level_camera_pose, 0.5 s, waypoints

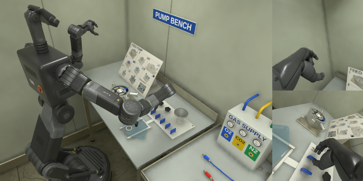R 112 844 969, 0 100 0, -56 0 83, 22, tips 15 28 124, 24 65 125, 6 65 125, -10 41 66, -22 39 60. L -287 481 1407, 51 65 56, 14 59 -80, 34, tips 15 -13 124, 15 -81 126, 6 -43 74, -10 -41 66, -21 -39 60. Base. Camera 910, 0 59 81, 100 0 0
R528711492500600500444500583022t500500500i500500500m500500500r500500500l500500500 L428620602551565556514559420034t500500500i500500500m500500500r500500500l500500500 B500500500

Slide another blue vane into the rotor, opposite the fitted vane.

R529714492500600500444500583023r500500499 L428620602551565556514559420033r500500499
